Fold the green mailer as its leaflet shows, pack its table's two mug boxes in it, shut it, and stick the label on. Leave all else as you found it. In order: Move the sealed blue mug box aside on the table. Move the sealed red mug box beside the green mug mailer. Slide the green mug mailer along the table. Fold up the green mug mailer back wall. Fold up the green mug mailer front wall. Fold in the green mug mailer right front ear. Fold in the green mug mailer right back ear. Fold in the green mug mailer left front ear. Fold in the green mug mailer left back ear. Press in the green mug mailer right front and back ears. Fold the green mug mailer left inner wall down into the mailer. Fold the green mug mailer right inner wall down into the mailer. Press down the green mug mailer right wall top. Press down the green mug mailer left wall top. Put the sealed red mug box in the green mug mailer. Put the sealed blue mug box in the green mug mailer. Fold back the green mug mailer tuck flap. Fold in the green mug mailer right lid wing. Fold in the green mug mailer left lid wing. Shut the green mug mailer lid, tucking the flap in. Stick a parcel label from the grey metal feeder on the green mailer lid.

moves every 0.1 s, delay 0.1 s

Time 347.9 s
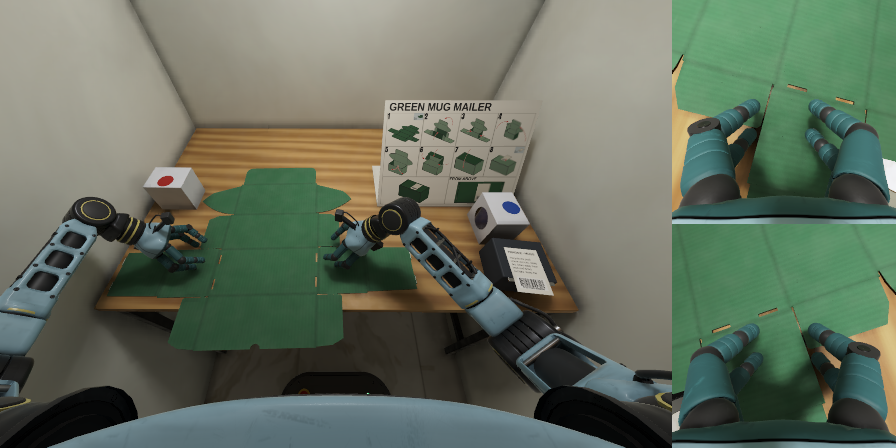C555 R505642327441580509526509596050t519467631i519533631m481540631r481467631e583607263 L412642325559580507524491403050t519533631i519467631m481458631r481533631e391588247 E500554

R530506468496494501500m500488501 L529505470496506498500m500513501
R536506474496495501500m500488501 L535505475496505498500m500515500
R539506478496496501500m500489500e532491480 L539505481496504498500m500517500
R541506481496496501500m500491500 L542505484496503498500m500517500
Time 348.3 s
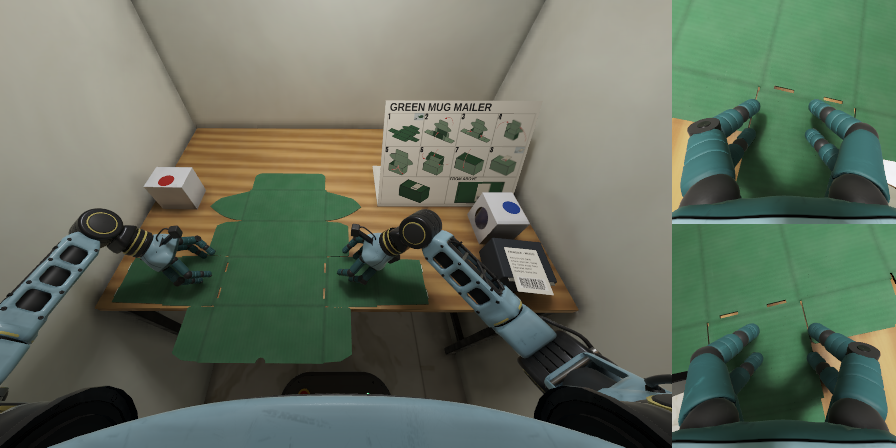C555 R515642318440580504519509598050t519467631i519533631m481534631r481467631e592607256 L421642317560580504518491402050t519533631i519467631m481460631r481533631e389587240 E500554

R537505484 L538505487496503498500m500516500
R529505489497498500500 L530504490
R521505492m500499501 L523504493m500509501
R517505494m500502501 L519504494m500506501
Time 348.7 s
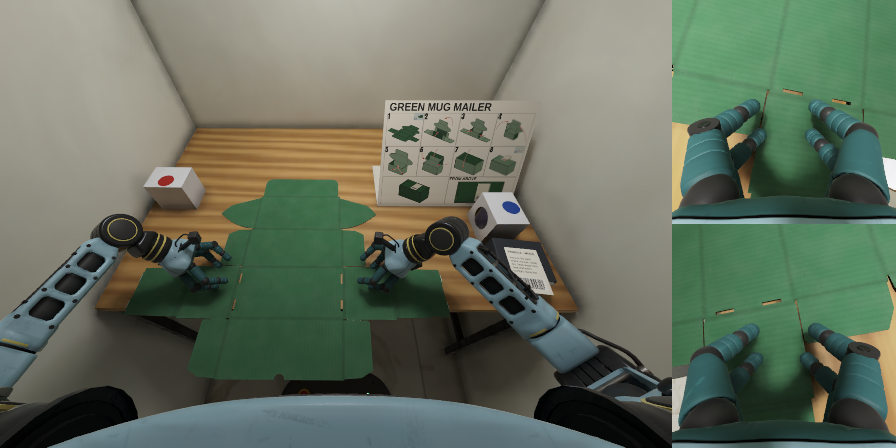C555 R526642313439580502516510598050t519467631i519533631m481525630r481467631e603603249 L432642313560580501516490402050t519533631i519467631m481474630r481533631e390588237 E500554

R516504494497499500500m500504501 L518504495498501498500m500503501
R516504494m500506501 L518504495m500500502
R513504495m500507502 L516504496m500497502
Rm500508502 Lm500495502
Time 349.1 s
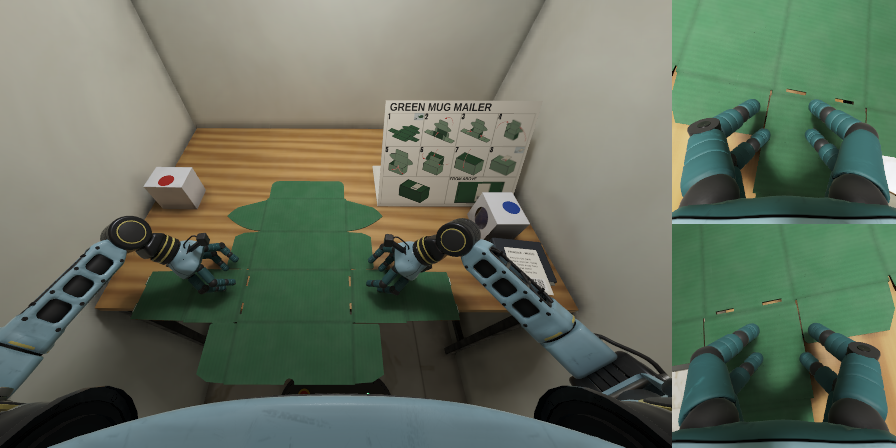C555 R531642311439580500515511598050t519467631i519533631m481527630r481467631e606601247 L436642312560580501515490402050t519533631i519467631m481476630r481533631e391589237 E500554

Rm500509502 Lm500493502
Rm500509501 L505504498m500491502
R502505500m500510501 Lm500490502
Rm500511501 Lm500489502
